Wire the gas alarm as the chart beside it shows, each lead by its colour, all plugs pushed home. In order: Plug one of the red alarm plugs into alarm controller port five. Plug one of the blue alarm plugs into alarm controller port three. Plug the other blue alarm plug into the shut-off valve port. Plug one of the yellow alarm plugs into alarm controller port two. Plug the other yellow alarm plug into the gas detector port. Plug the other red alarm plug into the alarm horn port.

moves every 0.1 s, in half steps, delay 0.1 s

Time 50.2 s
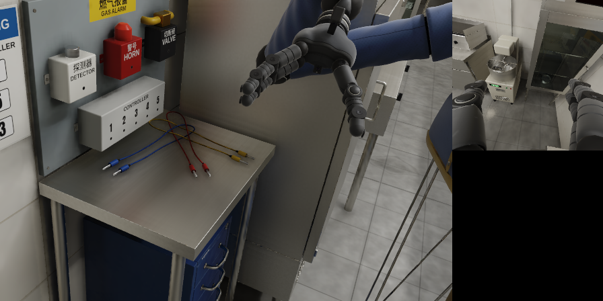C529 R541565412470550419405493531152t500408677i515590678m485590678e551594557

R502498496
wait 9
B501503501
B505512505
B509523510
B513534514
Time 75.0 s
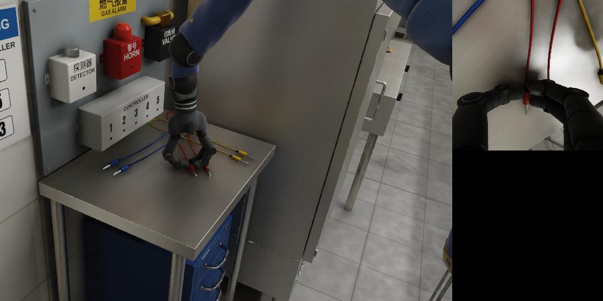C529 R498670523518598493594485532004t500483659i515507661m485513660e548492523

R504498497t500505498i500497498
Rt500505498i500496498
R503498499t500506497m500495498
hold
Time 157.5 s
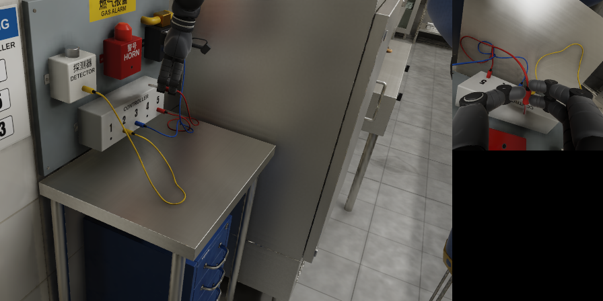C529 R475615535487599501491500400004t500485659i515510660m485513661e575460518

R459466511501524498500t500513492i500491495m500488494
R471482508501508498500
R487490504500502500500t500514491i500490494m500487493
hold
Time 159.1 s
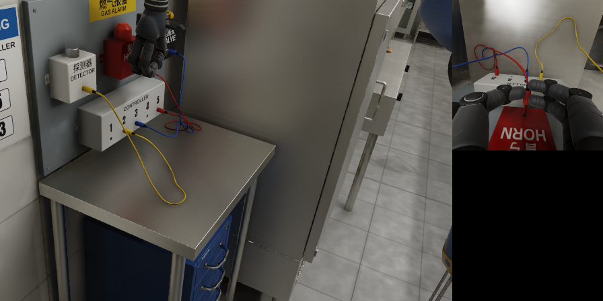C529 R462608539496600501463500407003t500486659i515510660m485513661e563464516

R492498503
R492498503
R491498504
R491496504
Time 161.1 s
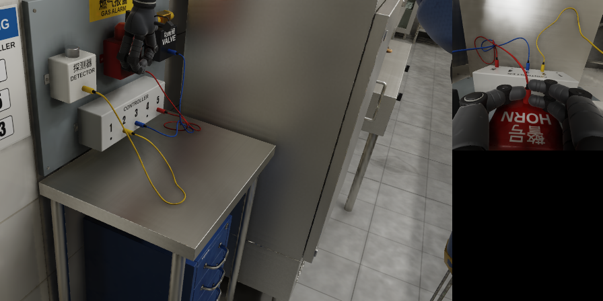C529 R454608543496600501462500407003t500486659i515510660m485513661e555468515

hold
hold
hold
R502496496502500501500
R504496497
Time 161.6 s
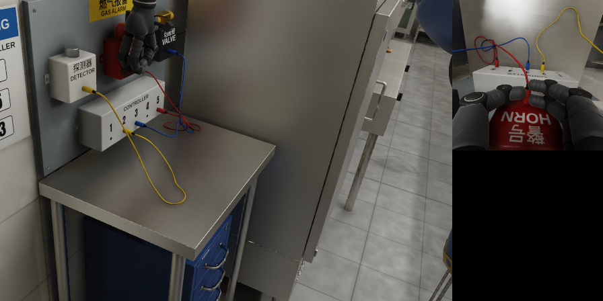C529 R454608543496600502462500407003t500486659i515510660m485513661e556468515

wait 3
R504496496t500519487m500483490
R504494496t500512491i500492494m500489493
Rt500499498i500504498m500501497
R505492498t500491499i500512500m500510499
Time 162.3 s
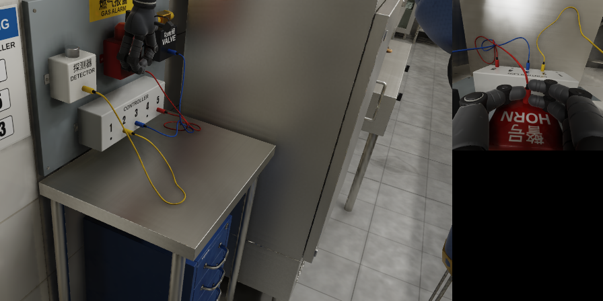C529 R454608543496600502462500407003t500486660i515510660m485512661e557467515

R505482498t500489500i500514501m500512499
R507470499501500503500t500490500
R518454496504500511500t500496500i500505500m500504500
R530442490506500519500
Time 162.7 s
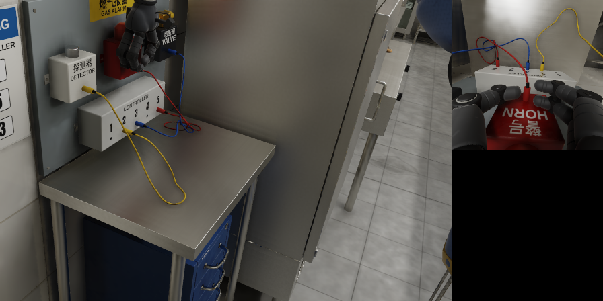C529 R455605543495600502462500407024t500476659i515522660m485523660e558465514

R541448485511500532500e600458515
R547464481515500541500e619466522
R553472480518500549500e631486533
R556478479520500555500
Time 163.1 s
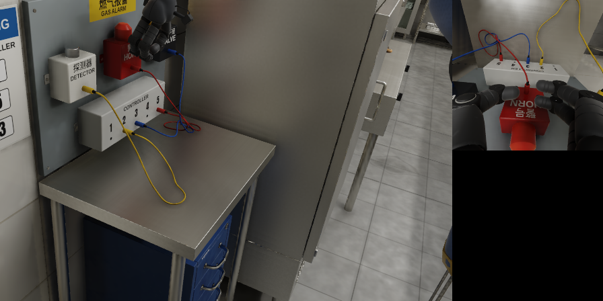C529 R462595540473596511463501407027t500475659i515524660m485524660e581455517

R559482476520500557500
R557482475520500555500
R549484478515500546500
R539488481509500527500
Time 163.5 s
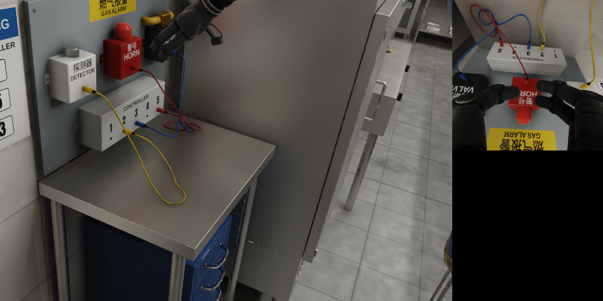C529 R473590535438574525462501407026t500475659i515524660m485524660e612456523

R524492488504500513500
R509496491
hold
hold
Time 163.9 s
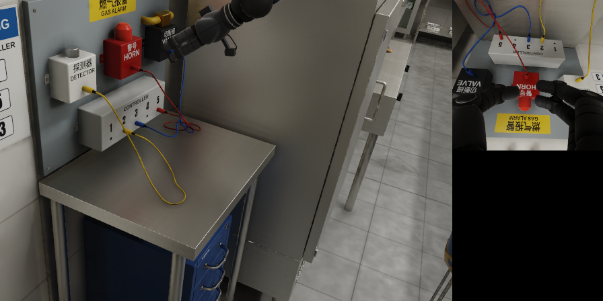C529 R478588533429564529462500407026t500475659i515524660m485524660e623460525

hold
hold
hold
R500496496
R498496495
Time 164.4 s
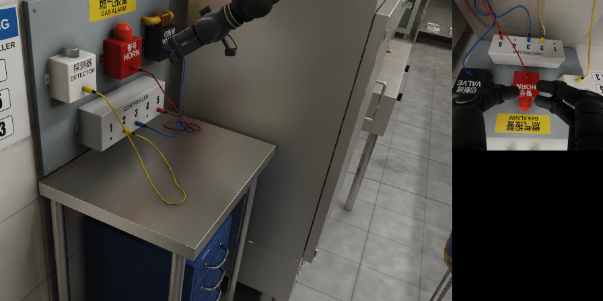C529 R478588533429564529462500407026t500475659i515524660m485524660e624460526

hold
hold
hold
hold
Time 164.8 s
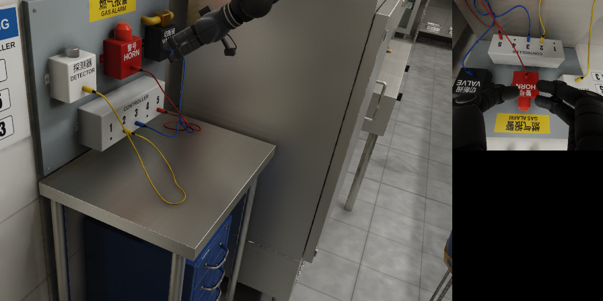C529 R478588533429564529462500407026t500475659i515524660m485524660e623460525

hold
hold
hold
hold
